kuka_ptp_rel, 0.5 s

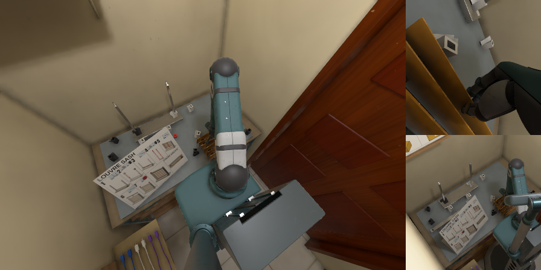R joints 25 55 133 -52 -37, 435 -187 853, 2 -41 -91, 100 6 0, 1, tips 15 37 125, 25 53 126, 7 54 126. Torso joints 759. Base. Camera -1 140 1695, 45 -25 -86, -49 -87 0

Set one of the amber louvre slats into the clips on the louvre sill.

PTP_REL {A1 -2.55, A2 -12.08, A3 2.06, A4 10.72, A5 9.37}
GRIP(0.0)
